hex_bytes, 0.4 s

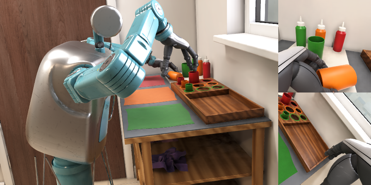R 115 224 1010, 0 100 0, 88 0 47, 96, tips 15 -12 123, 21 106 124, 4 106 125. L 157 404 1701, 38 67 -63, -85 0 -52, 45, tips 15 -17 124, 21 -77 125, 4 -76 125. Base. Camera 442, -2 28 96, 100 9 0

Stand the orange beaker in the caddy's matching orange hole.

8008008008008008000008008008008008008008008008009338086F27A9711862AF1800800800800800800800800800800800800
